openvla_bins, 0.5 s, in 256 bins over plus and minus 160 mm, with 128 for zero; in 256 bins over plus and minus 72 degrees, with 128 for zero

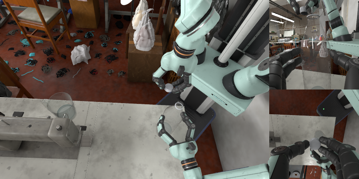R 136 -14 615, -6 56 83, 100 7 2, 25, tips 0 -24 175, 15 23 178, -15 23 177. L 171 132 710, -23 -84 49, 97 -16 18, 81, tips 0 56 176, 15 -47 178, -15 -47 178. Camera 850, 6 -56 -83

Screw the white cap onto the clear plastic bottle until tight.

162 170 95 131 105 96 16 128 128 128 128 128 128 128 128 128 128 128 128 128 128 128 110 128 128 128 128 128 128 128 128 128
